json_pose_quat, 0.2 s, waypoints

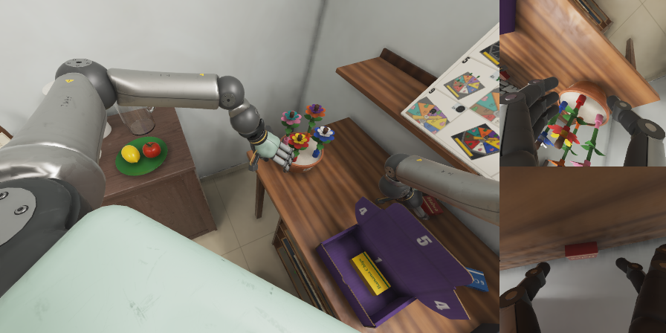R 685 -366 819, 41 -64 -64, 86 51 5, 96, tips 0 -58 145, 23 100 131, 0 56 146, -23 102 130. L 547 139 935, 28 -36 -89, 11 93 -34, 69, tips 0 44 145, 23 -42 146, 0 -42 147, -23 -42 147. Base. Camera 122 33 1500, 52 26 -81, 44 -90 0
{"right": {"position": [0.685, -0.366, 0.819], "rotation": [0.376, 0.459, 0.782, -0.191], "gripper": 0.096, "thumb": [0.000, -0.058, 0.145], "index": [0.023, 0.100, 0.131], "middle": [0.000, 0.056, 0.146], "ring": [-0.023, 0.102, 0.130]}, "left": {"position": [0.547, 0.139, 0.935], "rotation": [0.148, 0.029, 0.972, -0.181], "gripper": 0.069, "thumb": [0.000, 0.044, 0.145], "index": [0.023, -0.042, 0.146], "middle": [0.000, -0.042, 0.147], "ring": [-0.023, -0.042, 0.147]}, "base": [0.000, 0.000, 0.000]}

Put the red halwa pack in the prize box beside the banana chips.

{"right": {"position": [0.698, -0.391, 0.813], "rotation": [0.375, 0.462, 0.780, -0.193], "gripper": 0.094, "thumb": [0.000, -0.057, 0.144], "index": [0.023, 0.104, 0.128], "middle": [0.000, 0.055, 0.146]}, "left": {"position": [0.546, 0.139, 0.935], "gripper": 0.070, "thumb": [0.000, 0.045, 0.145], "index": [0.023, -0.043, 0.147], "middle": [0.000, -0.043, 0.147], "ring": [-0.023, -0.043, 0.147]}}
